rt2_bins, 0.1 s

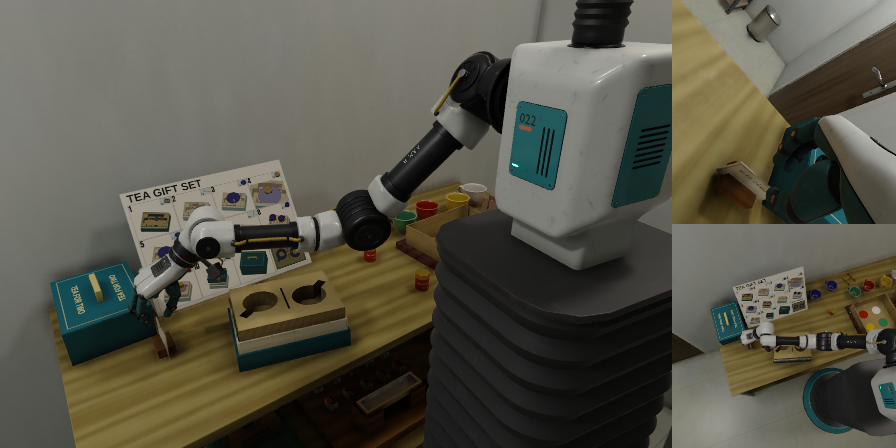R 609 -425 91, 13 -24 -96, 98 18 9, 24, tips 15 28 124, 24 66 125, 6 66 126, -10 40 66, -21 39 60. Base. Camera 575 460 673, -35 -83 -43, -91 41 -3

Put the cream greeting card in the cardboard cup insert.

0 128 128 120 128 128 128 192 128 128 128 128 128 128 128 128 128 128 128 128 128 128 128 128 128 128
